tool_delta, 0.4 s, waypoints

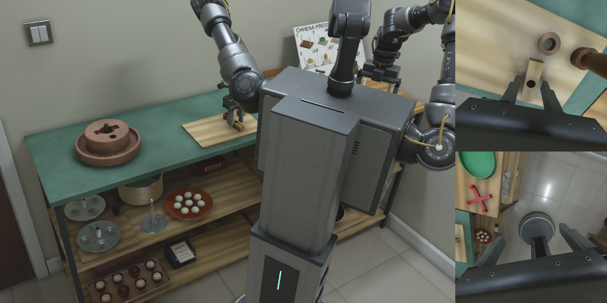R 524 685 1315, 0 100 0, 85 0 -52, 110. L 66 922 1522, 0 100 0, 79 0 61, 42. Camera 961, 2 58 82, 100 -3 0

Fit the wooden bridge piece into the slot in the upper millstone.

R500500500500500500500 L500500500500500500471
